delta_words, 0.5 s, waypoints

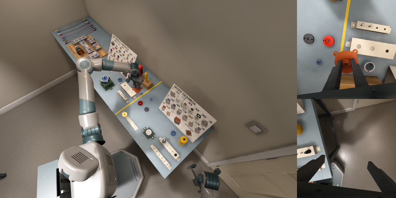R 283 1010 -19, 0 100 0, 34 0 -94, 128. L -114 1043 707, 1 100 0, -84 1 53, 27. Base. Camera 1173, -1 87 49, 100 1 0

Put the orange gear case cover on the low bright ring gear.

R right 0 tipaway 0 L left 195 up 38 away 49 ccw 17 tipleft 1 close 10 B500500500
